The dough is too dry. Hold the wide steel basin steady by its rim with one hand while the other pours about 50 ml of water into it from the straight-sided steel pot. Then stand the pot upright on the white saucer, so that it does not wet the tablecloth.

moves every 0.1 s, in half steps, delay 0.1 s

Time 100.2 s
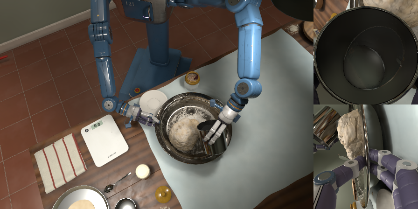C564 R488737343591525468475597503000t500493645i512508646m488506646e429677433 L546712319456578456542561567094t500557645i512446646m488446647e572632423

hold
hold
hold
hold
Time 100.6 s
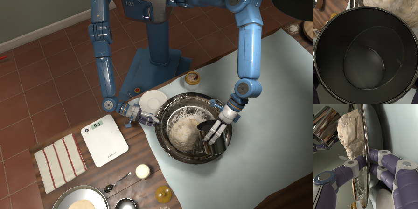C564 R488737343591525468475597503000t500493645i512508646m488506646e429677433 L546712319456578456542561567094t500557645i512446646m488446647e572632423

hold
hold
hold
hold
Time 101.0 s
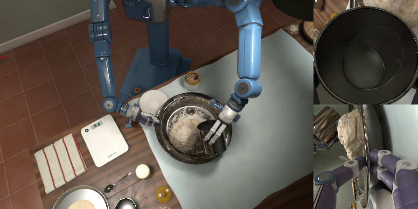C564 R488737343591525468475597503000t500493645i512508646m488506646e429677433 L546712319456578456542561567094t500557645i512446646m488446647e572632423

Ri500478487
hold
hold
hold
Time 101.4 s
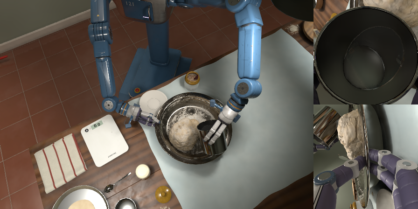C564 R488737343591525468475597503000t500493645i512508646m488506646e429677433 L546712319456578456542561567094t500557645i512446646m488446647e572632423

L504494511495498496500
L503494512491498495500
L503496512487498495500
L505498514485498493500
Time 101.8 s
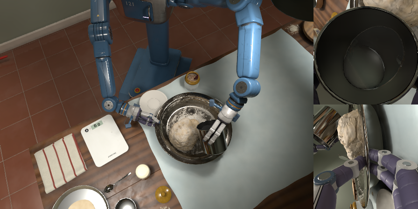C564 R488737343591525468475597503000t500493645i512508646m488506646e429677433 L546712319457577453542563565094t500557645i512446646m488446647e574632425

L505498517485500493500
L504498518485500493500
L504498518487500495500
L504496518488500496500
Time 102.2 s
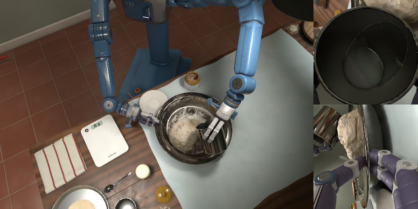C564 R488737343591525468475597503000t500493645i512508646m488506646e429677433 L546712320460573445545568558094t500557645i512446646m488446647e578632428

L504494518490500497500
L504494518492500497500
L505494519495500496500
L505492519497500498500
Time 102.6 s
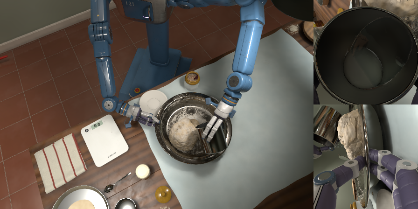C564 R488737343591525468475597503000t500493645i512508646m488506646e429677433 L546713320461570440547571552094t500557645i512446646m488446647e581633430

hold
hold
hold
hold
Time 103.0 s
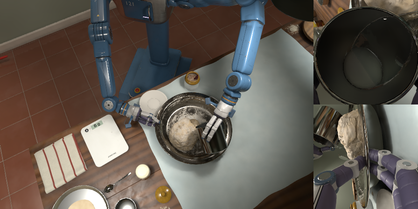C564 R488737343591525468475597503000t500493645i512508646m488506646e429677433 L546714321462569439548572551094t500557645i512446646m488446647e581633431

hold
hold
hold
hold
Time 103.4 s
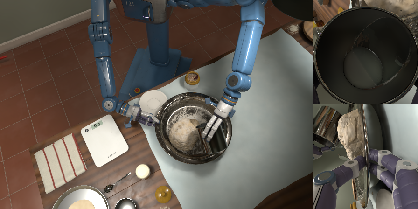C564 R488737343591525468475597503000t500493645i512508646m488506646e429677433 L546713320462569439548572551094t500557645i512446646m488446647e581633431

hold
hold
hold
L505490517
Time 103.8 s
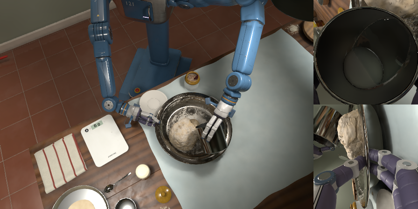C564 R488737343591525468475597503000t500493645i512508646m488506646e429677433 L546713320462569439548572551094t500557645i512446646m488446647e581633431

L506488512506498502500
L508488509515498504500
L508486506521498506500
L506484505527498508500
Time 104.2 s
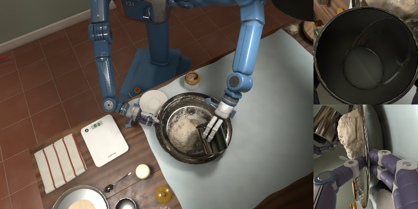C564 R488737343591525468475597503000t500493645i512508646m488506646e429677433 L546713320461571442546570555094t500557645i512446646m488446647e580633429

L505484504525498507500
L503486505521500506500
L504492508512500504500
L504494508
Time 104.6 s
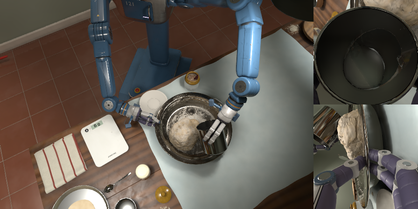C564 R488737343591525468475597503000t500493645i512508646m488506646e429677433 L546711319457578455542562566094t500557645i512446646m488446647e573631424

hold
hold
hold
hold
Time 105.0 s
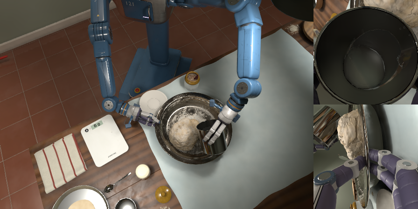C564 R488737343591525468475597503000t500493645i512508646m488506646e429677433 L546711319456578456542561567094t500557645i512446646m488446647e572632423

L507496511
hold
hold
hold
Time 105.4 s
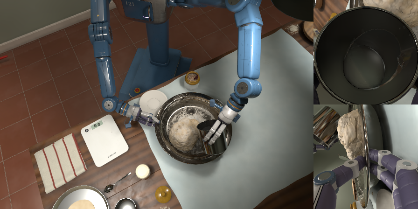C564 R488737343591525468475597503000t500493645i512508646m488506646e429677433 L546711319456578456542561567094t500557645i512446646m488446647e572632423

hold
hold
hold
hold
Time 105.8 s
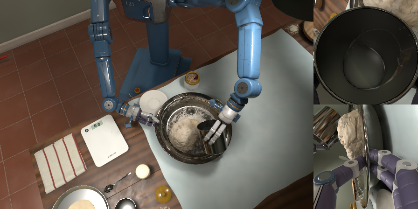C564 R488737343591525468475597503000t500493645i512508646m488506646e429677433 L546711319456578456542561567094t500557645i512446646m488446647e572632423

hold
hold
hold
hold
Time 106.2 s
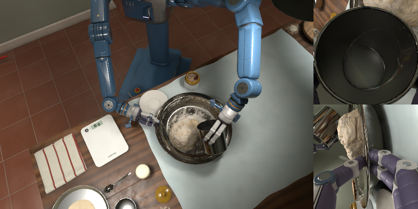C564 R488737343591525468475597503000t500493645i512508646m488506646e429677433 L546711319456578456542561567094t500557645i512446646m488446647e572632423

hold
Rt500522488i500477486m500483492
hold
hold
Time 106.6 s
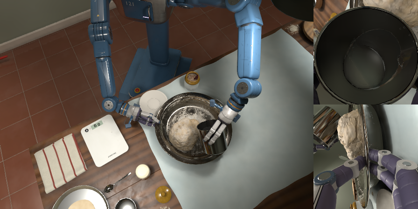C564 R488737343591525468475597503000t500492645i512508646m488506646e429677433 L546711319456578456542561567094t500557645i512446646m488446647e572632423

hold
hold
hold
hold
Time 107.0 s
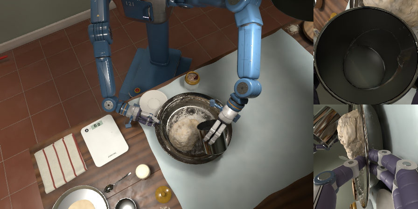C564 R488737343591525468475597503000t500492645i512507646m488506646e429677433 L546711319456578456542561567094t500557645i512446646m488446647e572632423

hold
hold
hold
hold
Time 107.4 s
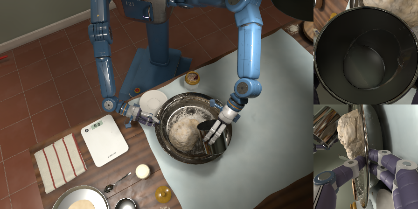C564 R488737343591525468475597503000t500492645i512507646m488506646e429677433 L546711319456578456542561567094t500557645i512446646m488446647e572632423

hold
hold
hold
hold
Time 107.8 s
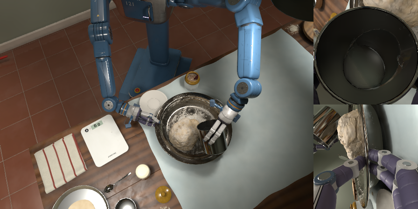C564 R488737343591525468475597503000t500492645i512507646m488506646e429677433 L546711319456578456542561567094t500557645i512446646m488446647e572632423

hold
hold
hold
hold
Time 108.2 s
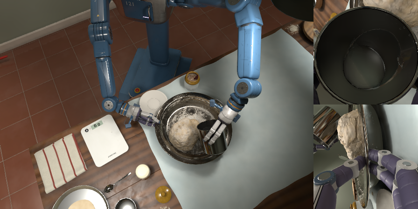C564 R488737343591525468475597503000t500492645i512507646m488506646e429677433 L546711319456578456542561567094t500557645i512446646m488446647e572632423

hold
hold
hold
hold
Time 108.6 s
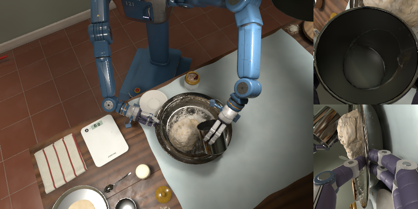C564 R488737343591525468475597503000t500492645i512507646m488506646e429677433 L546711319456578456542561567094t500557645i512446646m488446647e572632423

hold
hold
hold
hold
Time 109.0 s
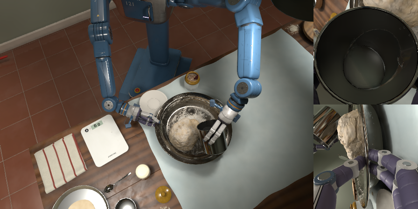C564 R488737343591525468475597503000t500492645i512507646m488506646e429677433 L546711319456578456542561567094t500557645i512446646m488446647e572632423

hold
hold
hold
hold
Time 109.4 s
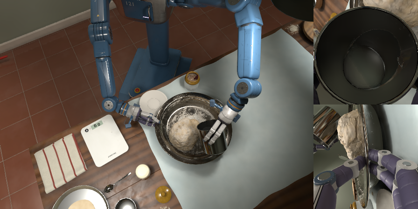C564 R488737343591525468475597503000t500492645i512507646m488506646e429677433 L546711319456578456542561567094t500557645i512446646m488446647e572632423

hold
hold
hold
hold
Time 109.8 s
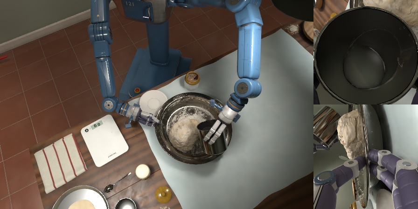C564 R488737343591525468475597503000t500492645i512507646m488506646e429677433 L546711319456578456542561567094t500557645i512446646m488446647e572632423

hold
hold
hold
hold
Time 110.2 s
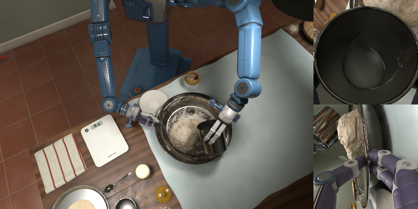C564 R488737343591525468475597503000t500492645i512507646m488506646e429677433 L546711319456578456542561567094t500557645i512446646m488446647e572632423

hold
hold
hold
hold
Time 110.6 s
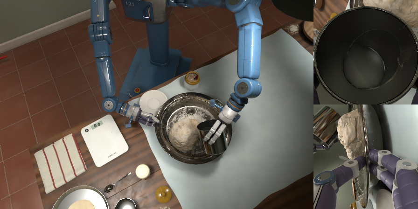C564 R488737343591525468475597503000t500492645i512507646m488506646e429677433 L546711319456578456542561567094t500557645i512446646m488446647e572632423

hold
hold
hold
hold
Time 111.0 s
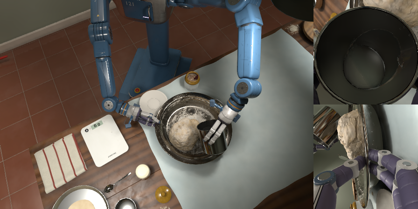C564 R488737343591525468475597503000t500492645i512507646m488506646e429677433 L546711319456578456542561567094t500557645i512446646m488446647e572632423

hold
hold
hold
hold
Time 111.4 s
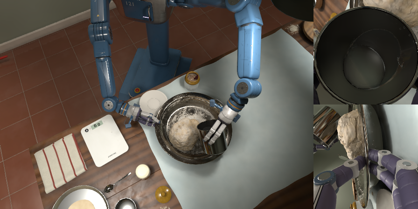C564 R488737343591525468475597503000t500492645i512507646m488506646e429677433 L546711319456578456542561567094t500557645i512446646m488446647e572632423

hold
hold
hold
hold
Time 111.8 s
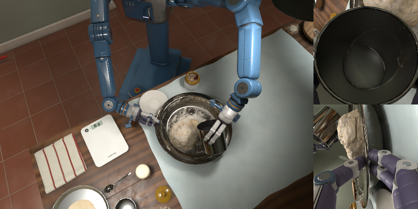C564 R488737343591525468475597503000t500492645i512507646m488506646e429677433 L546711319456578456542561567094t500557645i512446646m488446647e572632423

hold
hold
hold
hold
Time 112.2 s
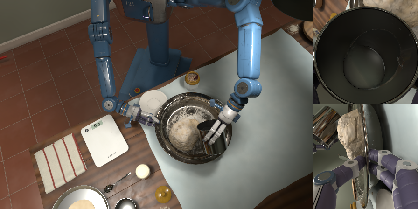C564 R488737343591525468475597503000t500492645i512507646m488506646e429677433 L546711319456578456542561567094t500557645i512446646m488446647e572632423

hold
hold
hold
hold
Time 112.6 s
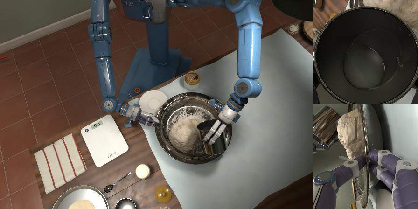C564 R488737343591525468475597503000t500492645i512507646m488506646e429677433 L546711319456578456542561567094t500557645i512446646m488446647e572632423

hold
hold
hold
hold
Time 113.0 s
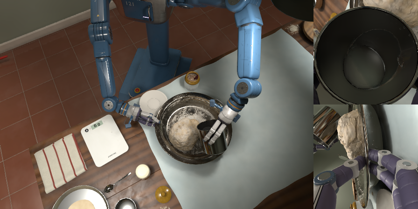C564 R488737343591525468475597503000t500492645i512507646m488506646e429677433 L546711319456578456542561567094t500557645i512446646m488446647e572632423

hold
hold
hold
Rt500519490i500480488m500486493 L501488511
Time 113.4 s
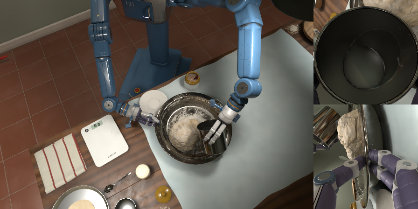C564 R488737343591525468475597503000t500492645i512507646m488506646e429677433 L546711319456578456542561567094t500557645i512446646m488446647e572632423

Rt500508497i500491496m500494498 L498480516500498500500
Rt500499500i500501500m500501500 L487468526503494502500
Rt500498500i500503500m500503500 L478460534508490506500
Rt500496500i500505500m500505500 L469458539513486513500
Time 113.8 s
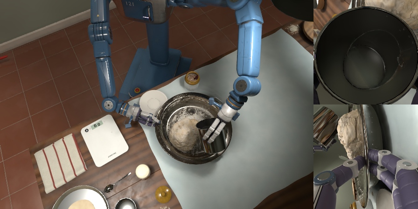C564 R488737343591525468475597503000t500491646i512508646m488507646e429677433 L544709321456578456540561568094t500557645i512446646m488446647e573630425

R502492520t500487499i500514500m500515500 L464462543519482518500
Rt500485499i500512500m500513500 L464468546522478520500
Rt500490499 L465472544524478519500
Rt500497500 L469478542524478519500
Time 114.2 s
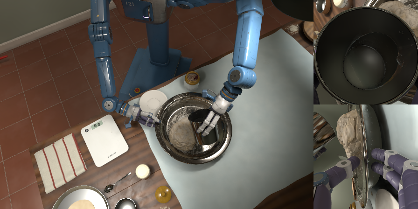C564 R488738343591525468475597503022t500480645i512519646m488518646e429677433 L536702328452578460524555580094t500557645i512446646m488446647e575625430

R500490520 L468482541525478520500
R493488522 L469486542525478520500
R481484524 L467486542527478521500
R462478529500500500500 L468486544528480519500
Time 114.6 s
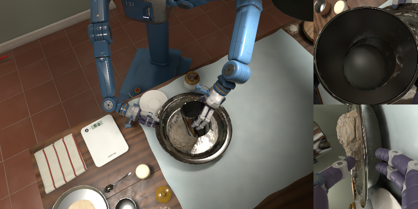C564 R487737344591525468475597503028t500476645i512522646m488522646e429676433 L528699334447578466504542591094t500557645i512446646m488446647e575622433

R443472534 L467488542526482518500
R425466540 L460492548529484518500t500467498i500527499m500525499
R413462543 L454494553529486518500
R410460544 L446498559525494517500
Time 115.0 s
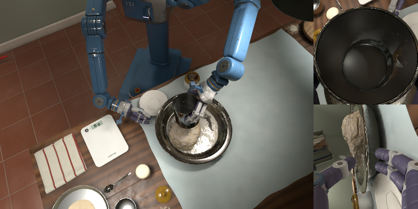C564 R475733348591525467474597503028t500477645i512522646m488522646e424664433 L519697342440576474487522597094t500557645i512446646m488446647e574620434

R406460546 L437502567520502516500
R405462547 L433508569516506512500
R403464546500500500500 L433512569513508510500
R404468544 L434520568507508508500
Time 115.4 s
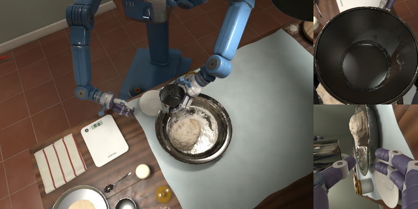C564 R455726356591525467475597503028t500477645i512522646m488522646e413652435 L505698354433572485484505599094t500557645i512446646m488446647e571617435

R401468545 L434528568503506505500
R404470544 L441536563
R404472544 L444542558
R414478542 L457542545
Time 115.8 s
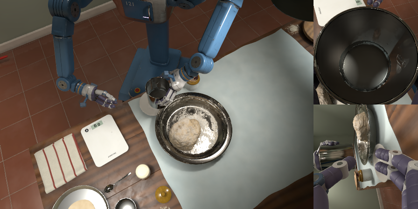C564 R435720364591525466475597503028t500477645i512522646m488522646e399643440 L490705367430570491488501599094t500557645i512446646m488446647e563613434

R426482536 L470540535
R449488526 L484532523
R469492517 L495520513
R487494510 L502506507
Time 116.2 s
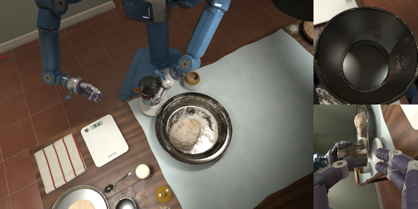C564 R420716371591525466475597503028t500477645i512522646m488522646e387640446 L482713374430570491488501599094t500557645i512446646m488446647e554611430

R495496506
hold
hold
L505496504
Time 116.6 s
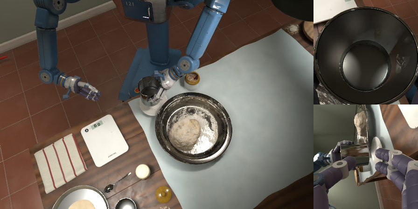C564 R418716372591525467474597503028t500477645i512522646m488522646e386640447 L482715374429570491488501599094t500557645i512446646m488446647e553612429

hold
hold
hold
hold
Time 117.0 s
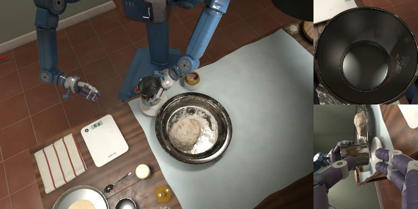C564 R418716372591525467475597503028t500477645i512522646m488522646e386640447 L482715374429570491488501599094t500557645i512446646m488446647e553612429

hold
hold
hold
hold
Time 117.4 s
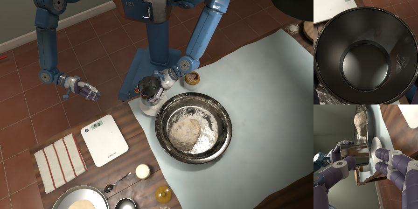C564 R418716372591525467474597503028t500477645i512522646m488522646e386640447 L482715374429570491488501599094t500557645i512446646m488446647e553612429

hold
hold
hold
hold
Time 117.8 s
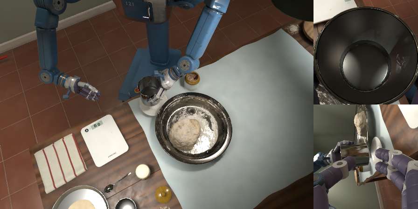C564 R418716372591525467474597503028t500477645i512522646m488522646e386640447 L482715374429570491488501599094t500557645i512446646m488446647e553612429

hold
L505504504
L505514504
L506528502502500501500
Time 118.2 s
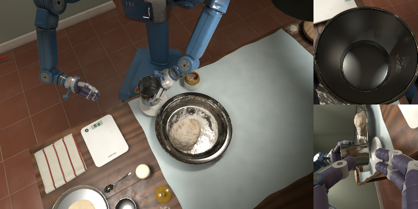C564 R418716372591525467474597503028t500477645i512522646m488522646e386640447 L482715374429570491488501599094t500557645i512446646m488446647e553612429

R502496504 L510538500
L513540500
L513532500
R501498506 L512524501
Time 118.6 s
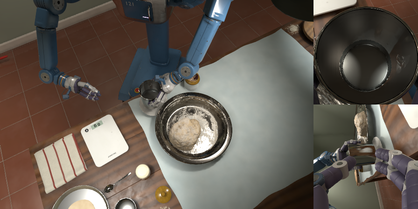C564 R418716372591525467474597503028t500477645i512522646m488522646e386640447 L483723374429570492489500599094t500557645i512446646m488446647e552617424

L509516502
L509512502
L508510503
L506508502
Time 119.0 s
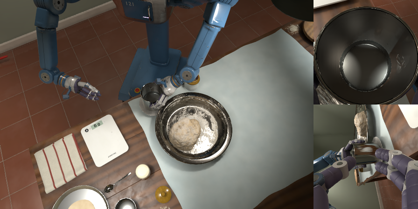C564 R418716372591525467474597503028t500477645i512522646m488522646e386640447 L484728373429570492489501599094t500557645i512446646m488446647e552620421

L505506504
hold
L505500504
hold
